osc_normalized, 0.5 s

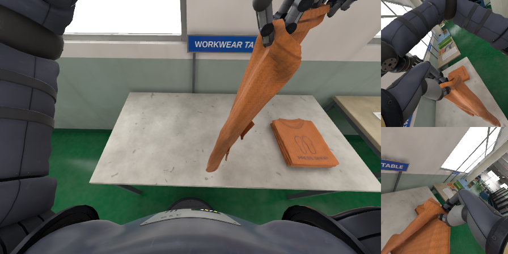R 491 -277 716, 13 -23 -96, 45 -85 27, 2, tips 15 35 125, 21 51 126, 4 52 126, -13 48 122, -28 49 109. L 346 -132 717, 2 -26 -97, -8 96 -26, 0, tips 15 -35 124, 22 -49 125, 3 -49 127, -13 -47 122, -28 -90 109. Base. Head 0 55. Camera 123 0 793, 57 0 -82, 0 -100 0

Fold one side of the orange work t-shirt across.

[-0.079, -0.126, -0.023, 0.011, 0.013, -0.035, 1.00, 0.000, 0.000, 0.000, 0.000, 0.000, 0.000, 0.000, 0.000, 0.000, 0.000, 0.000, 0.000, 0.000, 0.000, 0.000, -0.066, -0.109, -0.020, 0.000, 0.007, -0.020, 1.00, 0.000, 0.000, 0.000, 0.000, 0.000, 0.000, 0.000, 0.000, 0.000, 0.000, 0.000, 0.000, 0.000, 0.000, 0.000, 0.000, 0.000, 0.000, 0.000, 0.000]
